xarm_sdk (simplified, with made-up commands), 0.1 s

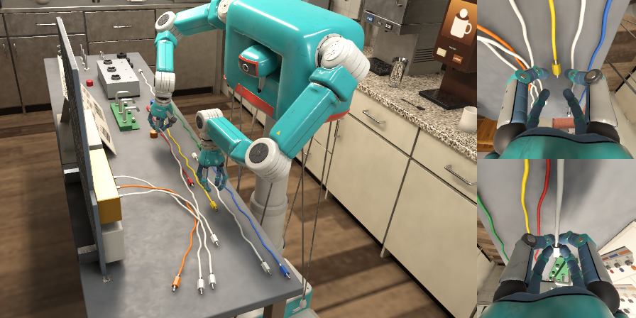R 291 -363 82, 3 -23 -97, 77 -61 17, 14, tips 0 -11 122, 12 0 122, 0 16 123, -16 0 123. L 278 53 73, 4 24 -97, -83 -52 -17, 37, tips 0 25 123, 25 0 123, 0 -25 123, -25 0 123. Base. Camera 837 1052 881, -46 -71 -52, -86 51 6
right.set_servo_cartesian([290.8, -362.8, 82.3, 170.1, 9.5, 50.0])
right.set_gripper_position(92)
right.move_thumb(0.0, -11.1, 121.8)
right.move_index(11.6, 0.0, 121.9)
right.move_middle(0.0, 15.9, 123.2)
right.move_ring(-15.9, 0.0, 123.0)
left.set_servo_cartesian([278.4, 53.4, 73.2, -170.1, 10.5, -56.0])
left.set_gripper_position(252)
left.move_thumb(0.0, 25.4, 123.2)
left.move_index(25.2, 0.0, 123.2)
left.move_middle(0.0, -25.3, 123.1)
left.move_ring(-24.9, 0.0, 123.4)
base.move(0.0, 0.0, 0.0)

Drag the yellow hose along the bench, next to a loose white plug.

right.set_servo_cartesian([302.9, -354.1, 96.2, 170.2, 9.5, 59.0])
right.set_gripper_position(2)
right.move_thumb(0.0, 5.2, 111.4)
right.move_index(-12.8, 0.0, 105.5)
right.move_middle(0.0, -12.6, 104.7)
right.move_ring(11.5, 0.0, 105.5)
left.set_servo_cartesian([278.2, 53.4, 73.3, -170.1, 10.4, -56.1])
left.set_gripper_position(250)
left.move_thumb(0.0, 24.9, 123.3)
left.move_index(24.6, 0.0, 123.3)
left.move_middle(0.0, -25.0, 123.0)
left.move_ring(-24.8, 0.0, 123.4)
